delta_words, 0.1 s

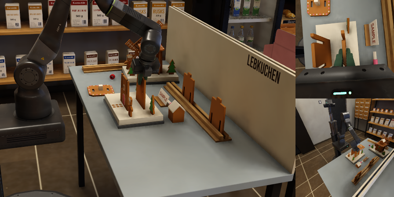R 1 631 1610, -14 89 43, 95 0 30, 8. Base. Camera 775, 2 40 91, 100 -4 0

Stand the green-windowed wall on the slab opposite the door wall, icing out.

R right 0 open 5 B500500500
